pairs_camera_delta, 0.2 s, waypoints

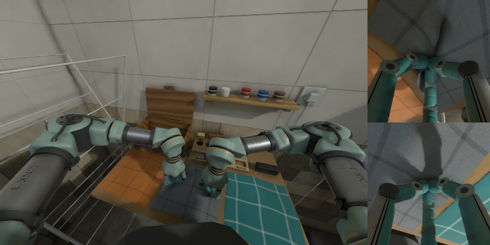R 115 286 512, 0 83 55, 96 15 -23, 0, tips 0 -7 143, 5 2 142, -5 2 142. L -42 259 551, 0 83 55, 96 16 -24, 0, tips 0 7 143, 9 -3 143, -7 -1 142. Base. Head -3 33. Camera 532, 0 -83 -55

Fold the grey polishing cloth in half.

R: position x=+1 y=+0 z=+0 rotation rx=-0.1 ry=+0.1 rz=+0.0 thumb thumb_x=+0 thumb_y=-1 thumb_z=+1 index index_x=-2 index_y=+0 index_z=+0 middle middle_x=+2 middle_y=+0 middle_z=+0 | L: position x=+0 y=+0 z=+0 rotation rx=-0.1 ry=+0.0 rz=+0.0 grip=+16 thumb thumb_x=+0 thumb_y=-16 thumb_z=-11 index index_x=-26 index_y=+13 index_z=-19 middle middle_x=+24 middle_y=+10 middle_z=-18 | base forward=+0 left=+0 turn_left=+0.0
